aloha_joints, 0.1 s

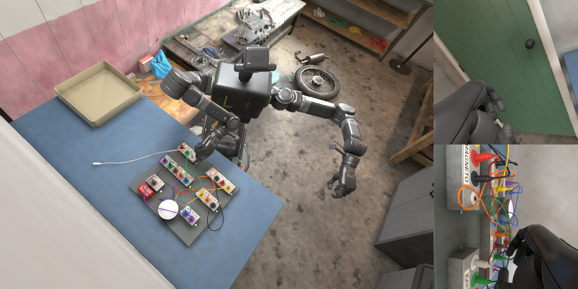R joints 142 14 -120 129 80 -103 89, 412 -164 115, 5 -74 -68, 100 0 7, 11, tips 18 29 106, 17 65 108, 6 43 74, -10 41 65, -22 40 59. L joints 86 88 -55 102 89 -51 18, 536 442 191, 37 -21 -91, -93 0 -38, 11, tips 17 -29 106, 17 -65 108, 6 -44 74, -10 -40 66, -21 -39 59. Torso joints 183. Base. Camera 968 -122 1103, -53 4 -85, -13 98 13
[1.499, 1.527, -0.963, 1.786, 1.557, -0.888, 0.317, 0.11, 0.017, -0.029, 0.106, 0.017, -0.065, 0.108, 0.006, -0.044, 0.074, -0.010, -0.040, 0.066, -0.021, -0.039, 0.059, 2.474, 0.236, -2.096, 2.253, 1.399, -1.792, 1.550, 0.11, 0.018, 0.029, 0.106, 0.017, 0.065, 0.108, 0.006, 0.043, 0.074, -0.010, 0.041, 0.065, -0.022, 0.040, 0.059, 0.183, 0.000, 0.000, 0.000]

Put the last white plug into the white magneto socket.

[1.501, 1.524, -0.961, 1.786, 1.553, -0.892, 0.320, 0.11, 0.016, -0.029, 0.106, 0.017, -0.065, 0.108, 0.006, -0.044, 0.074, -0.010, -0.040, 0.066, -0.022, -0.039, 0.060, 2.588, 0.447, -2.059, 2.270, 1.423, -1.710, 1.423, 0.12, 0.018, 0.029, 0.106, 0.017, 0.065, 0.107, 0.006, 0.044, 0.074, -0.010, 0.040, 0.066, -0.021, 0.039, 0.060, 0.182, 0.000, 0.000, 0.000]
